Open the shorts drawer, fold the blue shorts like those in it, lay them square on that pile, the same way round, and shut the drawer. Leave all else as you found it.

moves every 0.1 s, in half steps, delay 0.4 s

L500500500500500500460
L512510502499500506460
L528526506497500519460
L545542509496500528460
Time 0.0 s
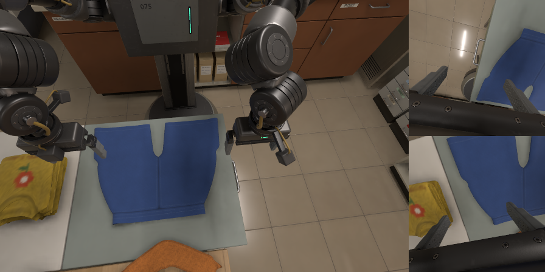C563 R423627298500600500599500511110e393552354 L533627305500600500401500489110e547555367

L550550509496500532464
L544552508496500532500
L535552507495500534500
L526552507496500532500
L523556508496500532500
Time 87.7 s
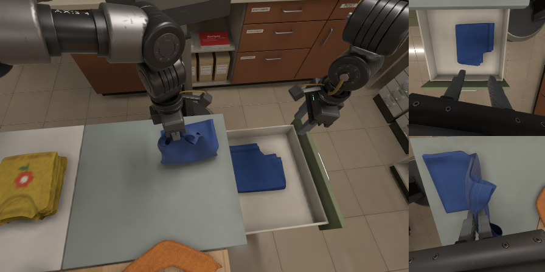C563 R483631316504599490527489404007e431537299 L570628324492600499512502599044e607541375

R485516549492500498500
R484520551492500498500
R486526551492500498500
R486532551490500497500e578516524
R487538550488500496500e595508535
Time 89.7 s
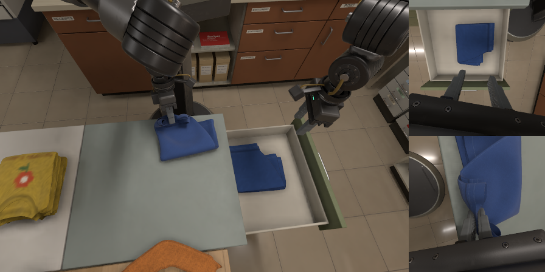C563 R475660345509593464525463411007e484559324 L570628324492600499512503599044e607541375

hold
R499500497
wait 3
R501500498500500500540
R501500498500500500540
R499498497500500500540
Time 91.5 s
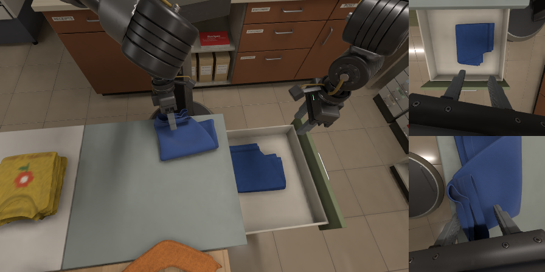C563 R475660344510593464525463411063e483559323 L570628324492600499512503599044e607541375

hold
R499504502504500502500
R500508504510500503500
R500508504514500503500
R500508504516500504500
R500506504516500504500
R502504505516500504500
R499502506514500503500
R499502506514500503500
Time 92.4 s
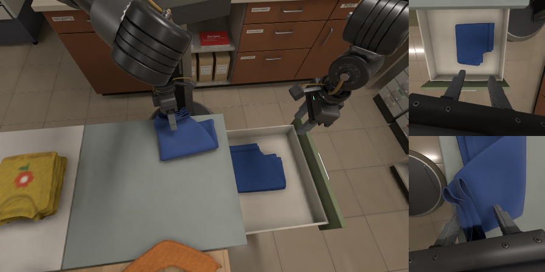C563 R475661345508594468525467409063e478559319 L570628324492600498512503599044e607541375

R497500510514500503500
R496498516516500504500
R493496521516500504500
R494496524516500504500
R494496524514500503500
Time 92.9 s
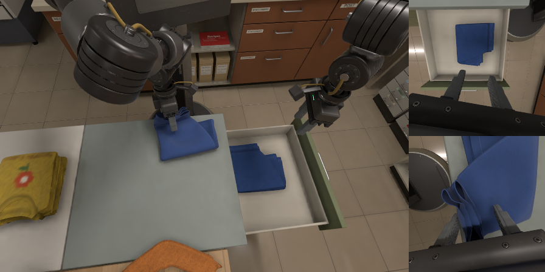C563 R475662346505598481527480406063e464559309 L570628324492600498512503599044e607541375

R494496524514500503500
R495498522516500504500
R494498519516500504500
R495500518516500504500
R495500518514500503500
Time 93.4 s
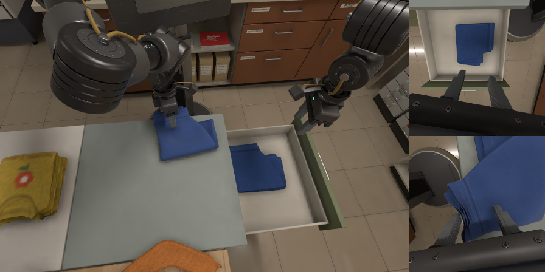C563 R474661350502600492527491404063e459559306 L570628324492600499512503599044e607541375

R495500518514500503500
R495500518514500503500
R494502519513500505500
R494502519510500503500
R494504519
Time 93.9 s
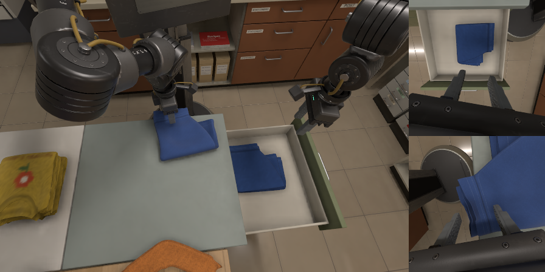C563 R473661355499600504527504404063e454560303 L570628324492600499512503599044e607541375

R494506519e512508507
R493510521e520508509
R493510521e517514507
R494512519e515516506
R495512518e512520507
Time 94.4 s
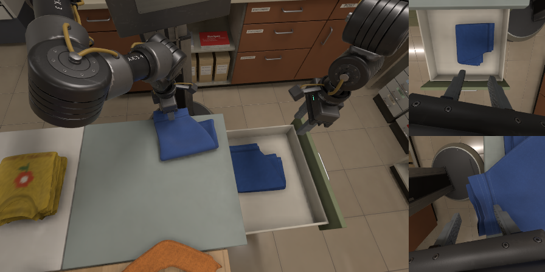C563 R471661359497599513527513405063e451563302 L570628324492600499512502599044e607541375

Re509512505
hold
hold
hold
hold
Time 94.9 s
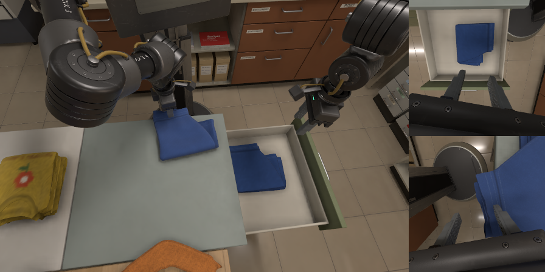C563 R470664364497599513527513405064e454566304 L570628324492600499512502599044e607541375

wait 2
R501466498507500504500
R498436495513502505500
R498422483512504504500
R490438472506508501500
R482450454500512500500
R472460437497514501500
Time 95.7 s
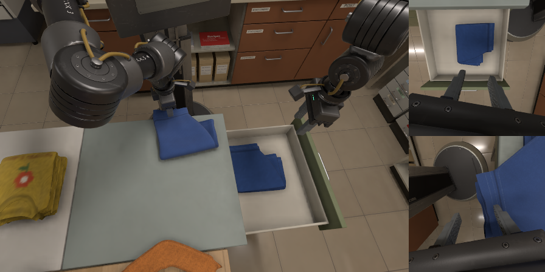C563 R470663364496599514527514405063e454565304 L570628324492600499512503599044e607541375

R462466423496514500500e405444483
R456470417496514500500e396450487
R450472416494516499500e388460492
R449472418493516501500e389468495
R448474424493516501500e393470501
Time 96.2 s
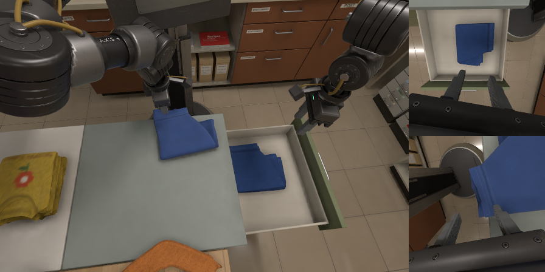C563 R467648356496598518520519404063e440550299 L570628324491600498512503599044e607541375

R449474430495516502500e405470508
R449478434495518502500e409476512
R449476434495520502500e412476516
R447478435493520501500e413480519
R446476437495520502500e413480521
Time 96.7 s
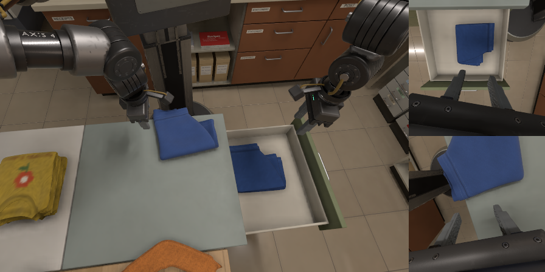C563 R456641337498599514508514401063e415540297 L570627324492600498512503599044e607541375

R443478437495518502500e419486524
R442478439495518502500e416500525
R440480438493518501500e415512527
R439480440493520501500
R435482440495520502500
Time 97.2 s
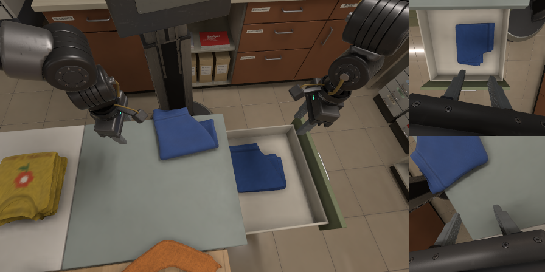C563 R444636322500599510493510401063e394535301 L570628324492600498512503599044e607541375

R434484442495520502500
R431486442495518502500
R428486443493518501500
R427486445493518501500
R429488450495518502500
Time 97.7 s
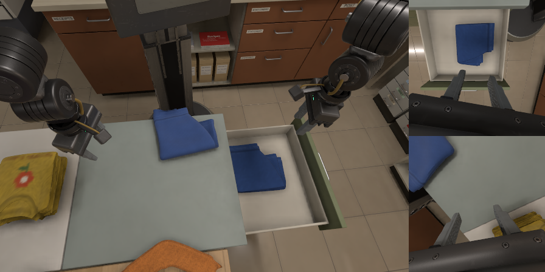C563 R428631306500600506476505403063e371537309 L570628324492600499512502599044e607541375

R452494467496514503500
R479498484
R497500496
Re502490501
hold
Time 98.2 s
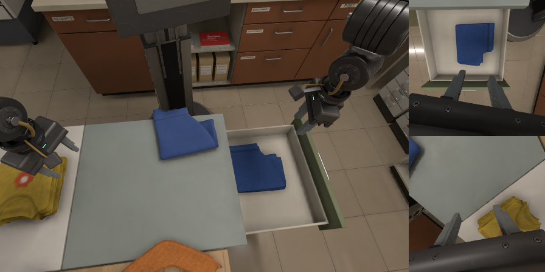C563 R413628294501600502463502407063e360539316 L570628324492600499512503599044e607541375

hold
hold
L466500500503496499515e478484481
L435502499504492497500e457480461
L412504498505490496500e443482449
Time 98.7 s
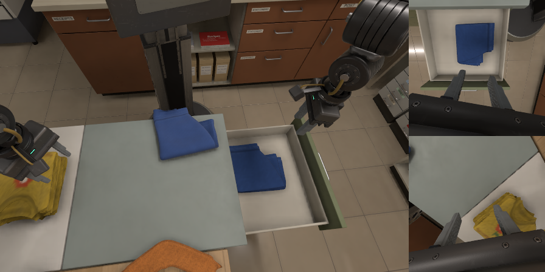C563 R410628292500600501460500408063e359538317 L570628324491600499512502599044e607541375

L411506497505490496500
L412508498506490497500
L414510499506490497500
L417512498506490497500e435502451
R502498501 L419516499506490497500e429492455
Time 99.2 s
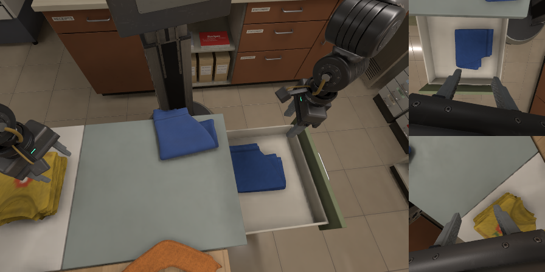C563 R410628292500600501460500408063e360538317 L558628324493600500507500600059e598539367

L419516499506488497500e425490457
L418518501506488497500
L420518500506490497500
L420520500506490497500
L423520499505490498500
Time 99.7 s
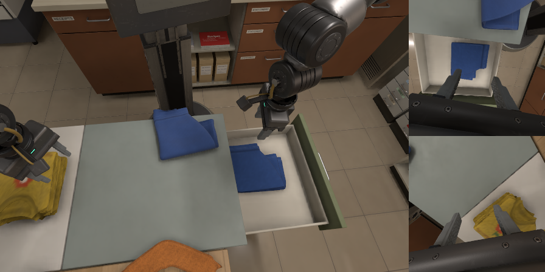C563 R411628292500600500460500408063e360538317 L541631324496600505500495600059e586539358

L423522499505490498500
L425526500505490498500
L427530501504490500500
L427538501506490501500
L428544500506492501500
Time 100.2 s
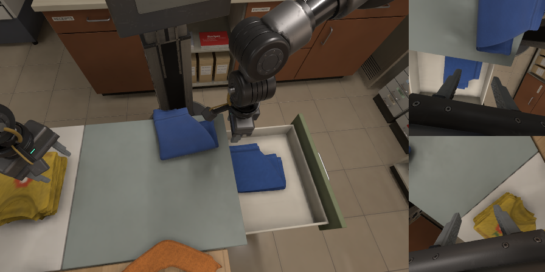C563 R410628292500600501460500408063e360538317 L520636324498599510490490599059e566543348

L429548500506492501500
L430552499504490502500
L432556500504490502500
L436554500505492503500
L458536502504494502500
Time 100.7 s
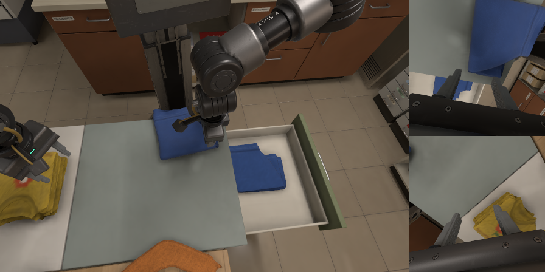C563 R410628292500600501460500408063e360538317 L504643324498599515483485597059e553550343

L481516501
hold
hold
hold
hold
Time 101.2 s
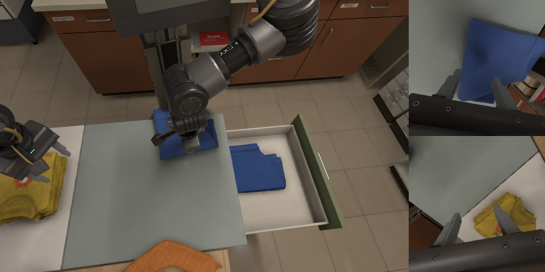C563 R410628292500600501460500408063e360538317 L489655324495598519476481595059e539561341

L504508493
L505518487
L507526488e489510499
L503528495
L500530500
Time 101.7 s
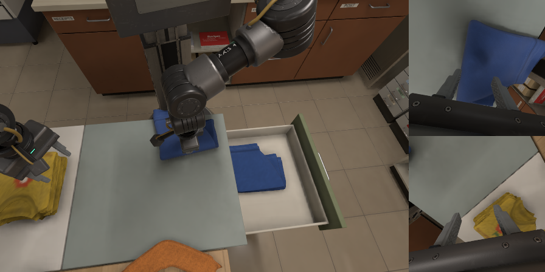C563 R410628292500600501460500408063e360538317 L489655324495598518476481595059e539561342

L499528502
L500518500
L500508500
hold
L500500500
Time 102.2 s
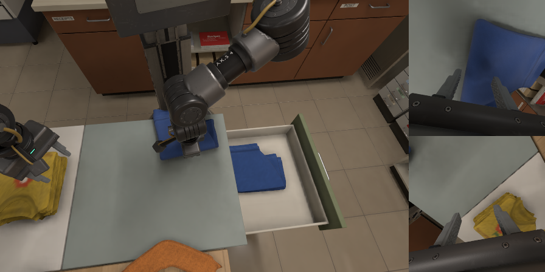C563 R410628292500600501460500408063e360537317 L490661322495598518476481595059e537564342

hold
L500502500
L500508500
L500510500
L500510500
L502506501
L502506501
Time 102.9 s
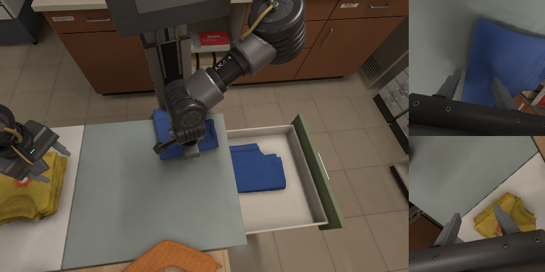C563 R410628292500600501460500408063e360537317 L490663322495598518476481595059e537566342

L502504501
L500506500
L500506500
L500506500
L502506501
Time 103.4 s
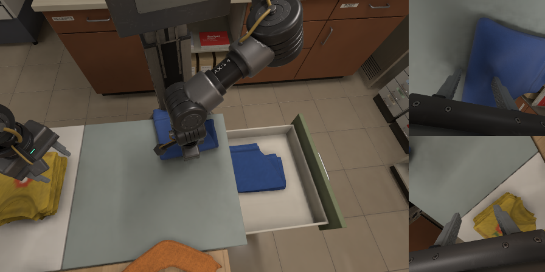C563 R410628292500600501460500408063e360537317 L490665322495598518476481595059e536568342

hold
hold
L502506501503500499500
hold
hold
